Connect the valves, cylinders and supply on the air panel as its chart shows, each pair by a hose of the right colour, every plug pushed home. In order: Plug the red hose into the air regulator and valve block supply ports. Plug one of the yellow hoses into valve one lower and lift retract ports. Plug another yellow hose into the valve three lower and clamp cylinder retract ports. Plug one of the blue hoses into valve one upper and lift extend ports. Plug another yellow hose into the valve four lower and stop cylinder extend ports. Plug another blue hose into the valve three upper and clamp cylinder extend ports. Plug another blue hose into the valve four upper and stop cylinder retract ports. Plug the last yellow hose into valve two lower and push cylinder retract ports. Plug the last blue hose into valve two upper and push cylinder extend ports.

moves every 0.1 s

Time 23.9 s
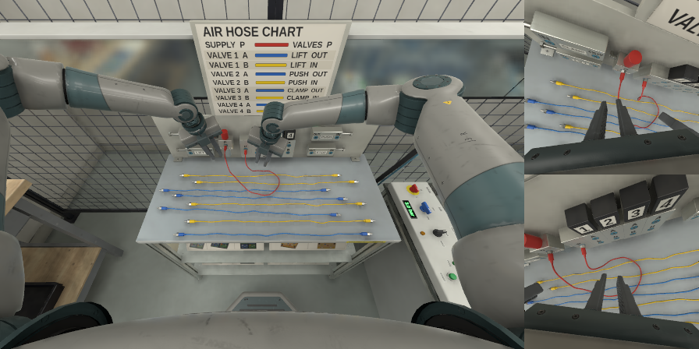C553 R498653379485597521591522466024e584560338 L454646382515597520590479537021e383541324 E500553

R559507496497523496500e532499491 L478507485497477504500
R560508498497523496504 L474511491498477504500
R560508499497523497500 L471513496498478504500e495511498
R560508499497522497500 L469515497497478503504e495512498
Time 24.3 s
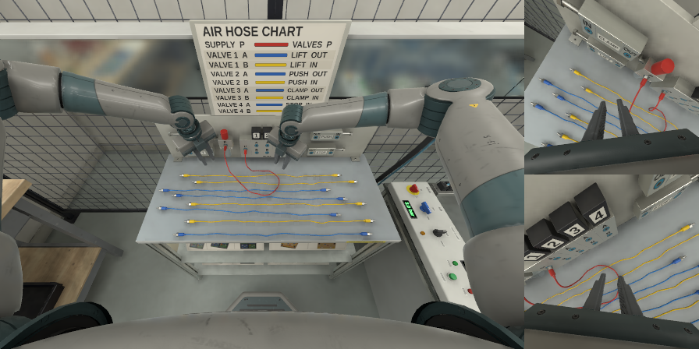C553 R520656379496598520578516439028e595560335 L444650378504598520576484563029e381541323 E500553

R561508499497522497500 L469515498497477503500e495513498
R560507499497523497504 L468516498497477503503e497510499
R561507499497523497500 L468515499497477503500e497512499
R560507499497523497500 L468515499497477503500e497516499
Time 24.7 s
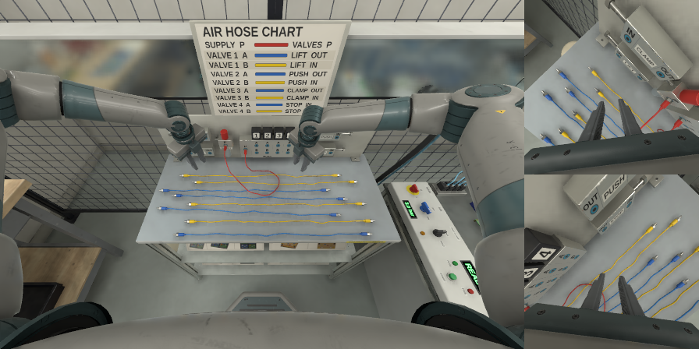C553 R541659379503599517559512420032e606561330 L433656378496599516557489582032e379544322 E500553

R561508499497523497500 L468516498497477503500
R560508499497523497504 L468516498497478503504
R560507499496522498500e521503487 L469515499497478502500
R559507499496522498500e520501487 L470516500496478502500
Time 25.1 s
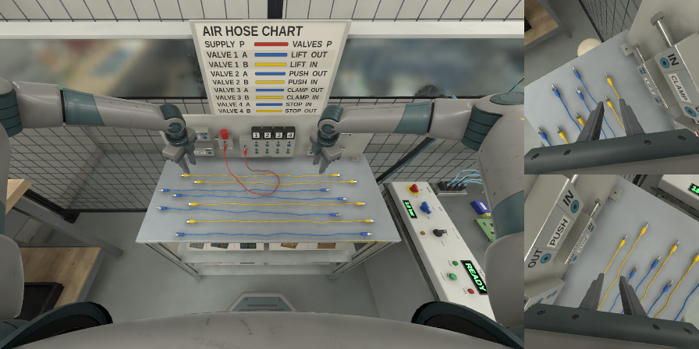C553 R558661379509599512539507408036e616562325 L424660378490599511536493593036e377549321 E500553

R557510502496522498500e515505489 L473519504496478502500
R553515505496522498503e509509493 L478522508496478501503
R542520511497520499500 L484523513497480501500
R530524515497518499500 L489522515498483501500
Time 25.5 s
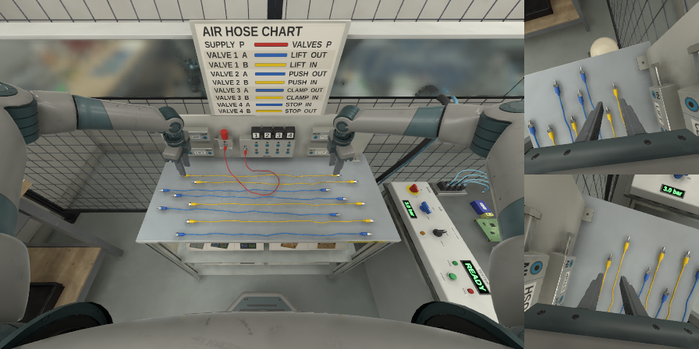C553 R576666381513599504515502401039e620564322 L416668381487599503511498599039e379555323 E500553

R518521515498513499500 L493517513499488501500
R509516512499508499500 L495512509499492500500
R504508506500504500500 L498506504500495500500
L499502501
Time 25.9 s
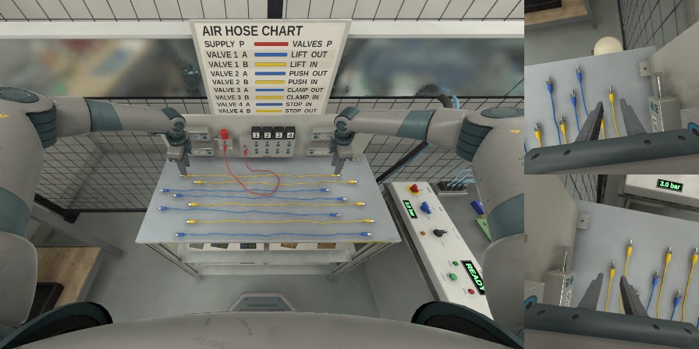C553 R581673386514599500502500400039e617568323 L414673384486599499499500600039e383559324 E500553

R501500499
hold
hold
hold
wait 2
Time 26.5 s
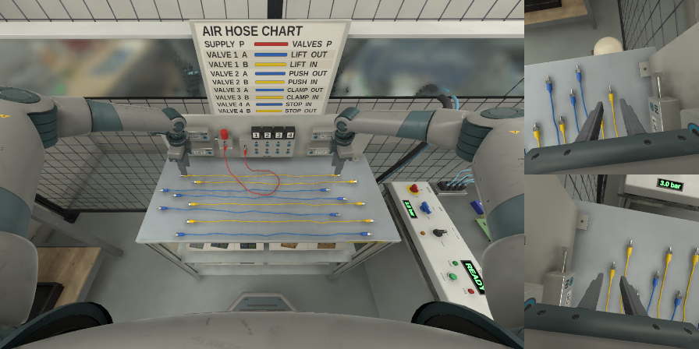C553 R581673386513599500502500400039e617568323 L414673385486599500499500600039e383559325 E500553

hold
hold
R499499499 L499499499
hold
L499499499
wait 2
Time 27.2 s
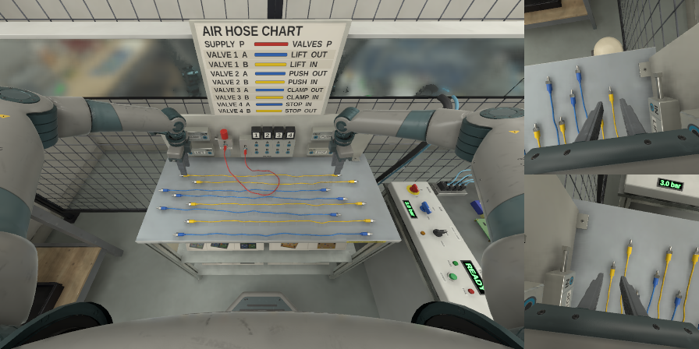C553 R581673386514599500502500400039e617568323 L414673385486599500499500600039e383559324 E500553

R500506499500501500489 L498506499500500500489
R501514498500501499483 L496514499500500500483
R502522498500501499500 L495522499
R502524499 L495525499500501500500
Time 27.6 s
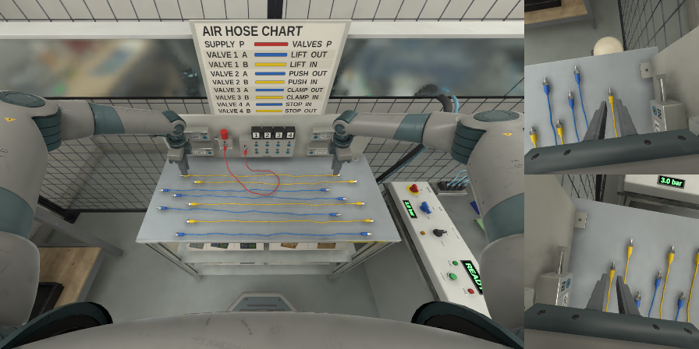C553 R581677386514599500501500400022e615571323 L412677385486599500499500600022e383562325 E500553

R502522499500501500500 L496522499
R502516499 L498516498e509513504
L499509499
R501503498
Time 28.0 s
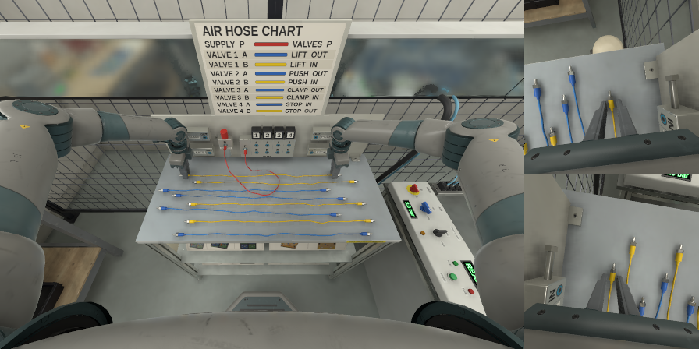C553 R582683386514599499500499400022e614575323 L411683385486599500500500600022e385566325 E500553

hold
hold
R500499499501500500478 L500499498500500500478
hold
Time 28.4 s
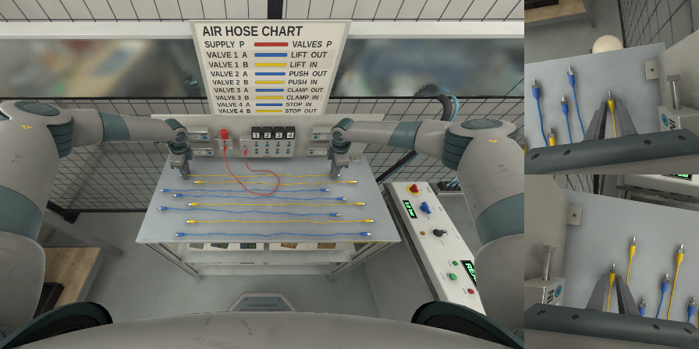C553 R582684386514599500500500400015e614575323 L411684385486599500500500600015e385567325 E500553

hold
R500499499500500500500
hold
hold
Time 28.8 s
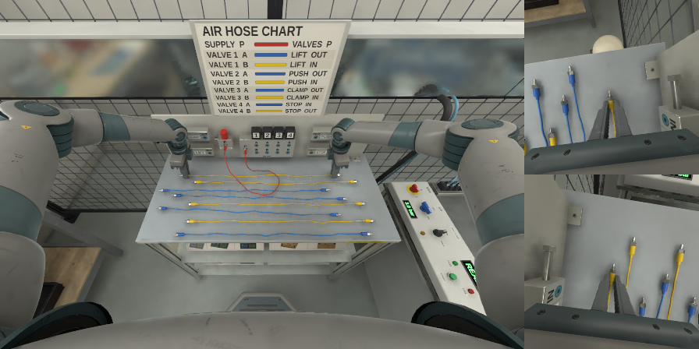C553 R582684386514599500500500400011e614575323 L411684385486599500500500600011e385567325 E500553

R498491499500499500500e497494503 L501492499500502500500
R496482498500496500500 L502485499500505500500
R488472494500492500500 L504478498500510500500
R479469488500487500500 L504475496500513500500
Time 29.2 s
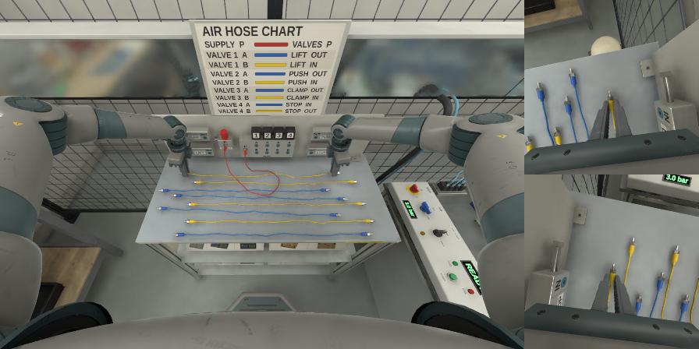C553 R580678385514599501506500400011e615572323 L412680384486599501507500600011e384564324 E500553

R469469483500483500500 L505476492500517500500
R462472480499480500500 L505480489500519500500
R457476480499479500500e490486509 L505484488500520500500e492488495
R454480483499478500500e484487511 L506486487500520500500e492488497
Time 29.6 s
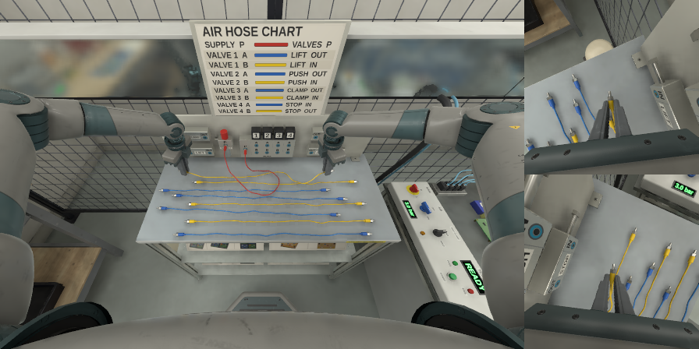C553 R567669379514599504529500404011e615566324 L414673382487599504529500596011e380559323 E500553

R452483487499478500500 L505486487500521500500e493487496
R450485490500478500500 L505486486499521499500
R449487494500478500500 L505486487499521499500
R448489495500477500500 L505486487499520500500e489497492
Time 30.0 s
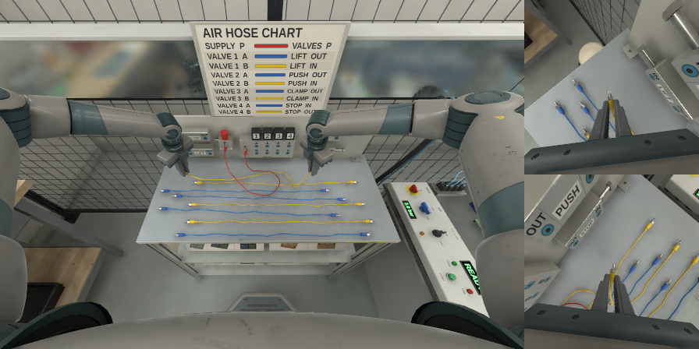C553 R550665376513599508553500415011e608563329 L416670377489599507551500586011e376555320 E500553

R447490497500477500500 L503485488500520500500e488501491
R447490497500478500500 L501484491500521500500e488500491
R447489498500478500500 L500485495500521500500e491498493
R448490497500478500500 L499488499500521500500
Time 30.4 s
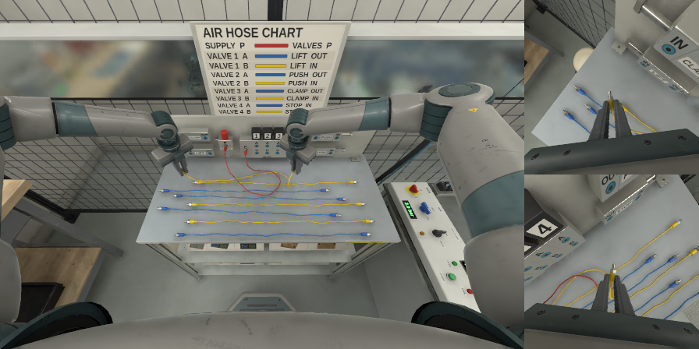C553 R534663376511599510571499429011e597562334 L416665375490599509568500573011e372554317 E500553

R448489498500478501500 L500491505500520500500
R448490498500478501500e461498512 L500495511500520500500
R448490498500477500500e460496511 L501499515500521500500
R449490499501477500500e460495510 L502500517500521500500
